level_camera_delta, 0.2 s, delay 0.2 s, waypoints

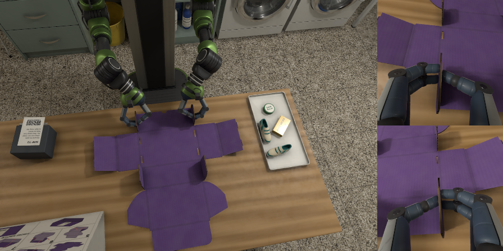R -149 963 441, 11 74 -67, -99 0 -16, 0, tips 0 -7 128, 12 8 130, -12 8 130. L 76 963 477, 11 74 -67, -99 0 -16, 0, tips 0 7 128, 12 -7 130, -12 -8 130. Base. Camera 1010, 5 91 42, 100 -6 0

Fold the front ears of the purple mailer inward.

R502499491524500504500t500515488i500487493m500487493 L501499491523500504501t500484487i500513493m500513492 B501499499
